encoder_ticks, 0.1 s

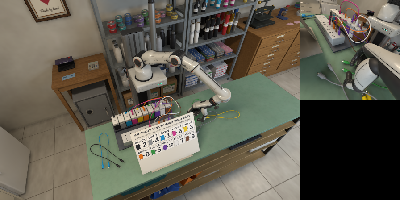R joints -34 64 57 -60 118 148, 614 225 876, 23 -29 -93, -79 -62 0, 11, tips 24 43 154, 25 90 156, 9 62 105, -14 58 94, -30 56 85. Torso joints 584. Base. Camera 1252 -312 1960, -66 19 -73, 35 93 -7
1660,2782,2695,1365,3395,3732,11,24,43,154,25,90,156,9,62,105,-14,58,94,-30,56,85,584,0,0,2048

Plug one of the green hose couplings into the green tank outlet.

1664,2797,2688,1371,3374,3743,8,25,46,153,25,86,155,9,62,105,-14,58,92,-30,56,83,585,0,0,2048
